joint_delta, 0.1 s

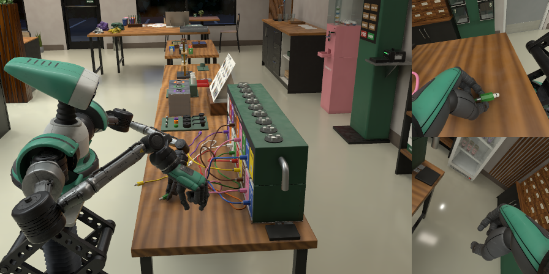R joints 99 83 -70 123 73 -83 48, 475 -328 263, 1 0 -100, 99 -17 1, 14, tips 15 27 124, 15 67 125, 7 43 74, -10 40 66, -21 39 59. L joints 53 68 -63 104 118 -66 -45, 372 189 15, -43 -17 -89, -31 95 -4, 2, tips 16 -34 124, 17 -58 126, 6 -44 68, -10 -40 59, -21 -40 55. Torso joints 227. Base. Camera 469 -1383 875, 4 93 -36, 100 -5 -2

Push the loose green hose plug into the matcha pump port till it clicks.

Rt500500500i500500500m500500500r500500500l500500500 L499500500500500500499498t501485495i502515495m500500496r500499497l500499497 B500500500
